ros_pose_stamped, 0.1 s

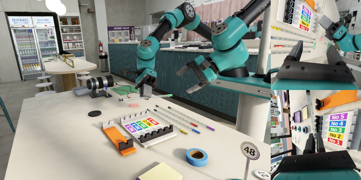R 834 -31 133, 48 64 -60, 18 -74 -65, 9. L 708 59 184, 55 -61 -57, -2 -69 73, 73. Camera 1208 524 356, -49 -83 -28, -85 52 -6
right_pose: {position: {x: 0.8342, y: -0.0308, z: 0.1333}, orientation: {x: -0.894, y: 0.009, z: -0.265, w: 0.362}}
right_gripper: {position: 0.0086}
left_pose: {position: {x: 0.7084, y: 0.0586, z: 0.1838}, orientation: {x: 0.879, y: 0.107, z: 0.268, w: 0.380}}
left_gripper: {position: 0.0729}

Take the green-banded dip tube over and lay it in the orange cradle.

right_pose: {position: {x: 0.8526, y: -0.0241, z: 0.1393}, orientation: {x: -0.888, y: -0.096, z: -0.327, w: 0.307}}
right_gripper: {position: 0.0004}
left_pose: {position: {x: 0.7001, y: 0.0854, z: 0.1888}, orientation: {x: 0.879, y: 0.107, z: 0.268, w: 0.380}}
left_gripper: {position: 0.0939}
